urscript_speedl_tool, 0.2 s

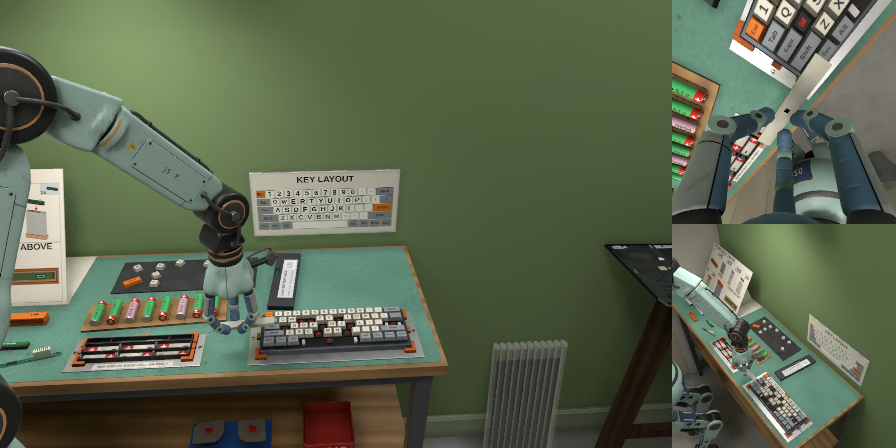R -189 638 718, 0 100 -1, 13 -1 -99, 19, tips 0 -21 147, 13 9 147, -14 9 146. Base. Camera 716, 0 50 86, 100 -1 0

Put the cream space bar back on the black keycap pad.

speedl(in_tool([0.025, -0.201, -0.039, 0.00, 0.00, -1.27]), a=5)
rq_move(248)
set_thumb([0.000, 0.000, 0.000])
set_index([0.000, 0.000, 0.000])
set_middle([0.000, 0.000, 0.000])
set_base([0.000, 0.000, 0.00])
